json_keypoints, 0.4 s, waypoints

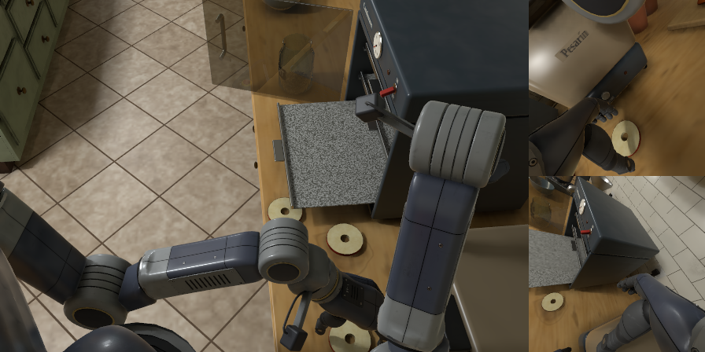R 526 -274 281, 0 0 -100, 100 0 0, 96, tips 15 -12 123, 21 106 124, 4 106 125, -13 107 122, -28 104 102. L 392 -264 35, 1 -1 -100, -50 86 -2, 83, tips 15 2 125, 21 -95 125, 4 -96 125, -12 -97 122, -28 -97 106. Camera 83 -352 807, 47 41 -78, 65 -76 -1
{"right": {"points": [525.9, -274.0, 400.7, 467.7, -273.7, 280.9, 583.7, -273.7, 280.6], "thumb": [14.9, -12.0, 123.1], "index": [21.1, 105.6, 124.2], "middle": [3.9, 106.3, 125.3], "ring": [-12.6, 106.7, 121.6], "little": [-28.1, 104.4, 102.2]}, "left": {"points": [390.4, -262.1, 155.0, 365.6, -219.4, 34.1, 417.5, -308.3, 35.9], "thumb": [15.0, 2.5, 124.5], "index": [21.0, -95.4, 125.3], "middle": [4.1, -95.7, 125.3], "ring": [-12.5, -96.8, 121.6], "little": [-28.2, -96.6, 106.3]}}

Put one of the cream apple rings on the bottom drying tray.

{"right": {"points": [525.8, -273.8, 400.7, 467.7, -273.6, 280.8, 583.7, -273.6, 280.7]}, "left": {"points": [390.1, -261.9, 131.6, 365.4, -218.7, 10.9, 416.7, -308.0, 12.4], "thumb": [15.1, 1.9, 124.8], "index": [21.0, -95.6, 125.3], "middle": [4.1, -95.0, 125.3], "ring": [-12.5, -96.6, 121.7]}}
